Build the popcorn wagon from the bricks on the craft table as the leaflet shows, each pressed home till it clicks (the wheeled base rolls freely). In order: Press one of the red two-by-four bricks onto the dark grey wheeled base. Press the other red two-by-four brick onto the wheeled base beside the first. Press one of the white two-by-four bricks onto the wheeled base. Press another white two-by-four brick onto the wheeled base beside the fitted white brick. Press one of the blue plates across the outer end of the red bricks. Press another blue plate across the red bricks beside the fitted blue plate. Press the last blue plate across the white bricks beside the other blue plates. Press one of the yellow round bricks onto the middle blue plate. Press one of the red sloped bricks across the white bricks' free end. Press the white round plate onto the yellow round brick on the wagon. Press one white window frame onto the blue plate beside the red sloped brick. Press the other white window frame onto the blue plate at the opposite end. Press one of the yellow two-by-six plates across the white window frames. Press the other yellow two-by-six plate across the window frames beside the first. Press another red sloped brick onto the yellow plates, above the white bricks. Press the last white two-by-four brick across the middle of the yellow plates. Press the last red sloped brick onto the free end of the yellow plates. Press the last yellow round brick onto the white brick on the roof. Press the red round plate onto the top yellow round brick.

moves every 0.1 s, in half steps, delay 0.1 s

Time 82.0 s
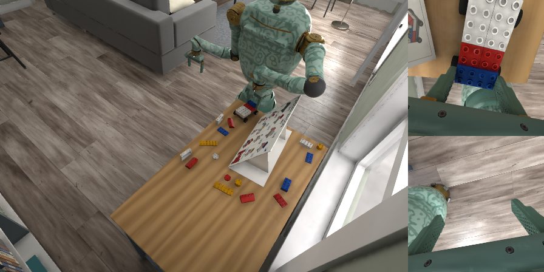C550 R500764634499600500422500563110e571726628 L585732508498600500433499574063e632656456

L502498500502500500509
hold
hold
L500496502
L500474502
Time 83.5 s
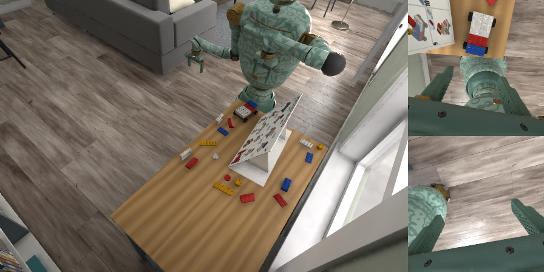C550 R500764634499600500422500563110e571726628 L586681507497600500433498575072e641625458

L575444440502500498506
L596478421502504498500
L600496413500510500500
L597502409500518500500
L591504406500524498500
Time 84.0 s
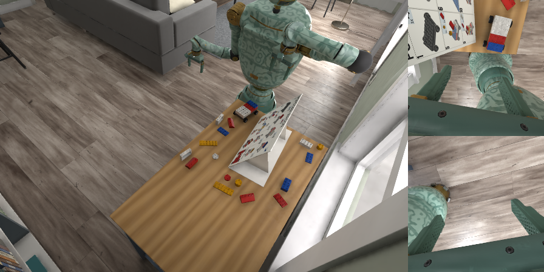C550 R501764634499600500422500563110e571726628 L604668491497600501436497577078e671626461

L588504401498532498500
L582504398498540500500
L579506394498548500500
L575506391498552498500
L572506388498558498500
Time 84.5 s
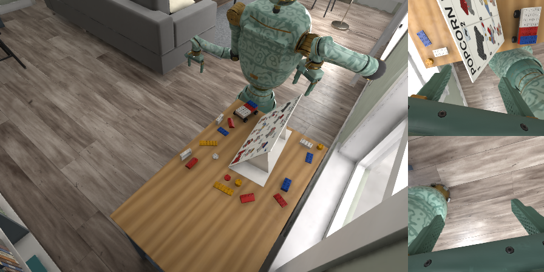C550 R500764634499600500422500563110e571726628 L624668468497600501458497591078e696639470

L570506386498562500500
L570506384498564500500
L570508386498564500500
L565522389496562499500
L562542399496556499500
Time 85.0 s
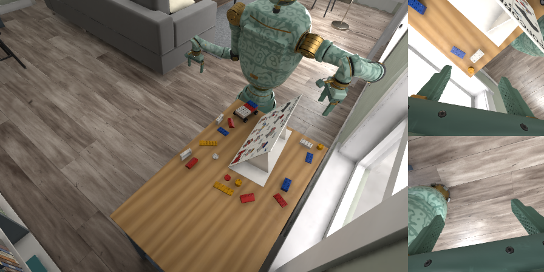C550 R500764634499600500422500563110e571726628 L644670436497600502516498599078e701644473

L544578432496538499500
L524610467498520498500
L510630491498508498500
L504634499
L504634503
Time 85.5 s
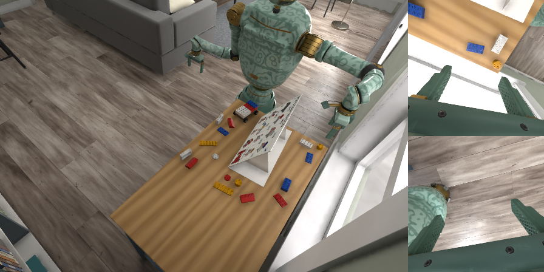C550 R500764634499600500422500563110e571726628 L653691421499600502545499589078e702648474

L504632503
L504628503
L504618503
L506592503
L504564503
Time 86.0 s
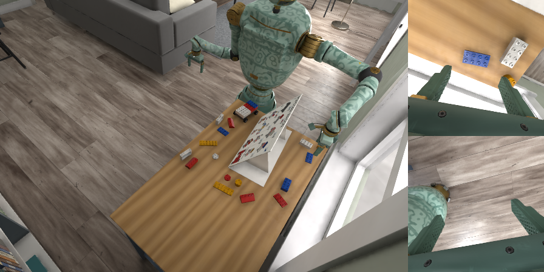C550 R500764634499600500422500563110e571726628 L653725421499600501544499590078e701651473

L504534501
hold
L500500500
hold
L500504502
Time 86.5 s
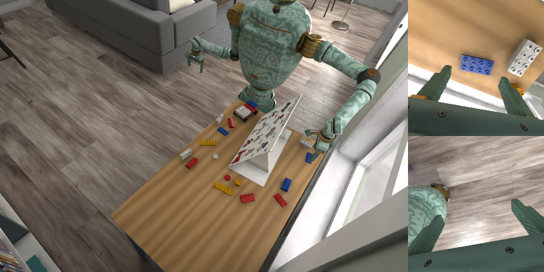C550 R500764634499600500422500563110e571726628 L653733421498600501544500590078e699652471

L500518502496500499500
L497536504
L499546504496500499500
L502544502
L502532500
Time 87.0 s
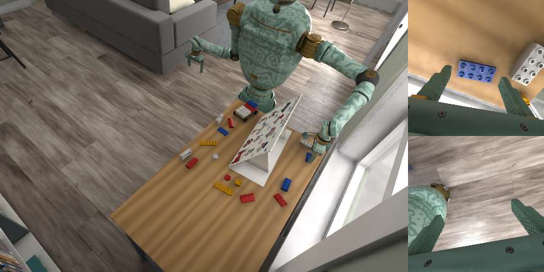C550 R500764634499600500422500563110e571726628 L653741422499600499544502590078e698653470

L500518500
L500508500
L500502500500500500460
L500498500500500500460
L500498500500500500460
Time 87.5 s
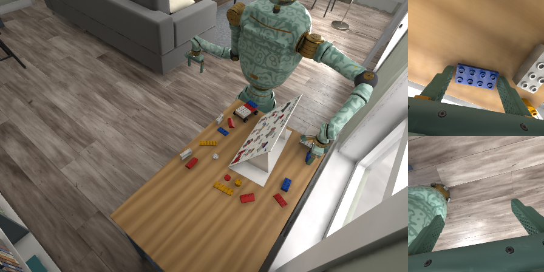C550 R500764634499600500422500563110e571726628 L653745422499600499544502590063e696653469

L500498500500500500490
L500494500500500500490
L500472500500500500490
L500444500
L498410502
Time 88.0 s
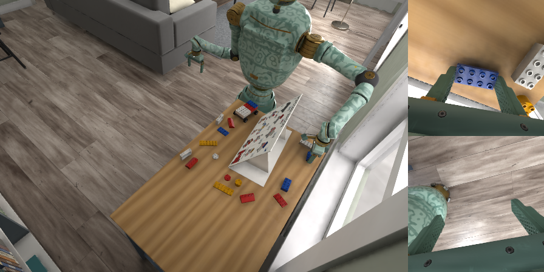C550 R500764634499600500422500563110e571726628 L653741421499600498544502590063e697653470

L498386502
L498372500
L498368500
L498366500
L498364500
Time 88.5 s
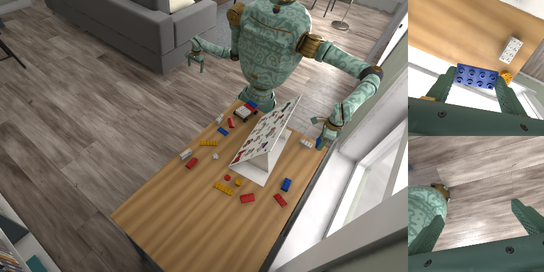C550 R500764634499600500422500563110e571726628 L653710422498600498544503590063e704651475

L498366500
L496366501502502500500
L483374515502512500500
L463390536500526498500
L438430565500544498500
